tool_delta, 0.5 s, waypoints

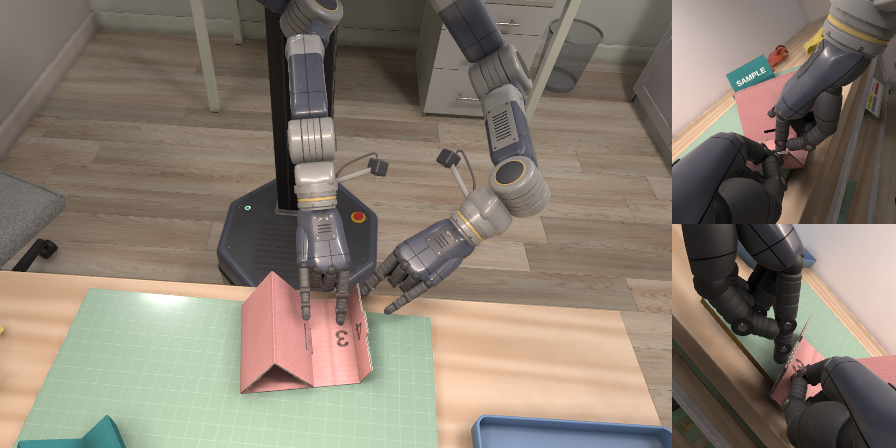R 19 666 436, -2 99 -15, 22 -14 -97, 0, tips 26 82 92, 17 112 121, 5 40 64, -10 38 59, -39 124 84. L 116 640 435, -34 94 0, 76 27 59, 0, tips 25 -80 93, 19 -102 125, 5 -41 64, -10 -37 59, -28 -103 103. Base. Camera 675, 3 76 65, 100 -4 0

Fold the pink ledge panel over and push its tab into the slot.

R502497506504501496500t500500500i505493503m500500500r500500500l500500500 L502498503500500501500t500498498i502497499m500500500l500499499 B500500500
